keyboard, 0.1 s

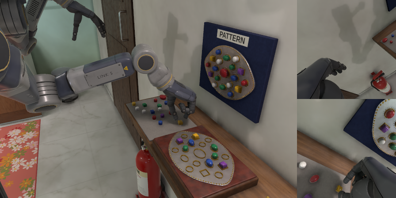R 91 390 613, 0 100 0, 98 0 19, 8, tips 15 30 125, 15 63 126, 6 44 74, -9 40 66, -21 39 59. L -250 192 924, 0 100 0, -93 0 -37, 96, tips 15 12 123, 21 -106 124, 4 -106 125, -13 -107 122, -28 -104 102. Base. Camera 424, -2 47 88, 100 4 0

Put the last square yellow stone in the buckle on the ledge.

-
